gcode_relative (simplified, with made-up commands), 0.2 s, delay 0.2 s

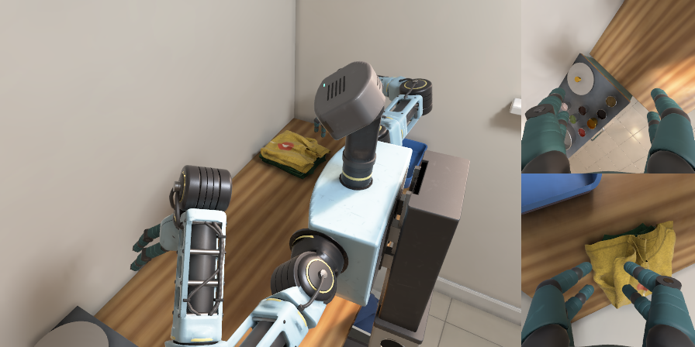R 320 -614 121, 24 22 -95, 35 89 29, 42, tips 18 -29 131, 19 29 131, -19 29 131, -19 -29 131. L 298 311 402, 42 3 -91, -74 -56 -37, 112, tips 19 66 131, 19 -66 131, -19 -66 131, -19 67 131. Base. Camera -82 653 987, 37 -68 -63, -89 -45 -4

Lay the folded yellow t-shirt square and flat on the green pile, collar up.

T1 G91 G1 X2.5 Y-1.1 Z0.0 A0.0 B1.4 C3.8 S41.7
